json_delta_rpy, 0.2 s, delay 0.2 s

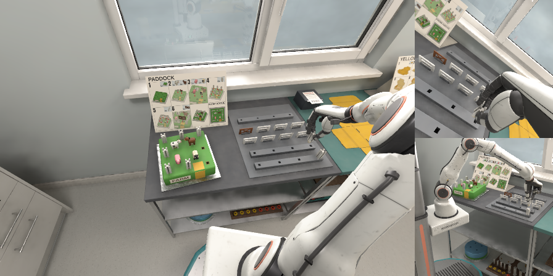R 642 -249 127, 0 0 -100, 96 29 0, 16, tips 21 45 177, 34 82 179, 9 83 178, -14 57 93, -30 55 84. Base. Camera 18 166 744, 64 9 -76, 14 -99 0

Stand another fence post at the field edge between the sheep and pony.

{"arm": {"position": {"x": -10.9, "y": 45.5, "z": 2.8}, "rotation": {"roll": 0.0, "pitch": -0.1, "yaw": 0.7}, "grip": 0.00, "index": {"index_x": -0.2, "index_y": -1.1, "index_z": 0.5}, "ring": {"ring_x": 0.1, "ring_y": 0.0, "ring_z": -3.7}, "little": {"little_x": 0.4, "little_y": 0.8, "little_z": -2.5}}}
